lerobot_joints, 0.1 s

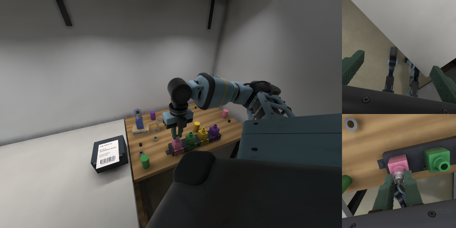R joints 93 88 -53 133 94 -97 79, 356 -390 99, 1 0 -100, -56 -83 0, 17. L joints 152 34 -90 105 119 -99 73, 442 134 272, 0 0 -100, 0 -100 0, 110. Torso joints 339. Head -57 34. Camera 184 -74 457, 45 -69 -57, -84 -54 0
{"right_j1.pos": 93.3, "right_j2.pos": 87.6, "right_j3.pos": -53.3, "right_j4.pos": 132.7, "right_j5.pos": 94.3, "right_j6.pos": -96.6, "right_j7.pos": 78.9, "right_grip.pos": 16, "left_j1.pos": 151.9, "left_j2.pos": 34.1, "left_j3.pos": -90.4, "left_j4.pos": 104.8, "left_j5.pos": 118.6, "left_j6.pos": -99.2, "left_j7.pos": 73.0, "left_grip.pos": 100, "t1.pos": 338.6, "pan.pos": -57.3, "tilt.pos": 34.4}

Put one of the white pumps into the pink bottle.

{"right_j1.pos": 93.2, "right_j2.pos": 87.6, "right_j3.pos": -53.4, "right_j4.pos": 132.7, "right_j5.pos": 94.2, "right_j6.pos": -96.5, "right_j7.pos": 78.9, "right_grip.pos": 21, "left_j1.pos": 151.9, "left_j2.pos": 34.1, "left_j3.pos": -90.4, "left_j4.pos": 104.8, "left_j5.pos": 118.6, "left_j6.pos": -99.2, "left_j7.pos": 73.0, "left_grip.pos": 100, "t1.pos": 338.6, "pan.pos": -57.2, "tilt.pos": 34.5}
